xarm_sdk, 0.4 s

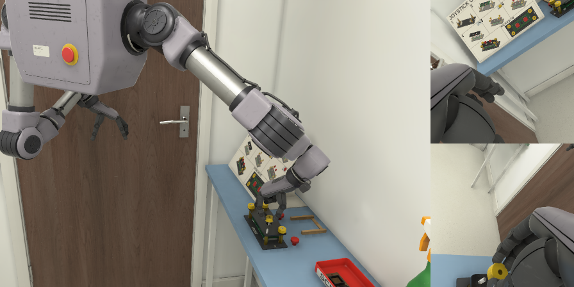R 252 -469 907, 0 0 -100, -9 100 0, 17, tips 15 30 124, 22 61 125, 5 62 125, -12 43 56, -28 40 51. L 320 190 1019, 0 0 -100, -70 72 0, 96, tips 15 12 123, 26 -105 124, 5 -106 125, -16 -106 122, -40 -102 103. Base. Camera -721 -684 1484, 87 37 -34, 41 -91 6
right.set_servo_cartesian([252.1, -468.7, 907.2, -179.8, 0.0, -174.8])
right.set_gripper_position(148)
right.move_thumb(14.9, 29.7, 123.9)
right.move_index(21.7, 61.2, 125.2)
right.move_middle(5.0, 61.7, 125.2)
right.move_ring(-11.7, 42.5, 55.6)
right.move_little(-27.6, 39.5, 51.4)
left.set_servo_cartesian([319.9, 189.5, 1018.6, -179.8, -0.2, -135.8])
left.set_gripper_position(850)
left.move_thumb(15.0, 12.0, 123.1)
left.move_index(25.9, -105.4, 124.4)
left.move_middle(5.0, -106.2, 125.3)
left.move_ring(-16.1, -106.4, 121.7)
left.move_little(-39.7, -102.0, 103.2)
base.move(0.0, 0.0, 0.0)

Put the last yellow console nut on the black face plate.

right.set_servo_cartesian([251.3, -468.7, 900.7, -179.8, 0.0, -174.8])
right.set_gripper_position(18)
right.move_thumb(17.0, 47.0, 118.5)
right.move_index(20.7, 51.6, 122.1)
right.move_middle(5.0, 53.2, 121.9)
right.move_ring(-11.6, 42.6, 55.5)
right.move_little(-27.4, 39.6, 51.4)
left.set_servo_cartesian([319.9, 189.5, 1018.6, -179.9, -0.2, -135.8])
base.move(0.0, -0.1, 0.0)
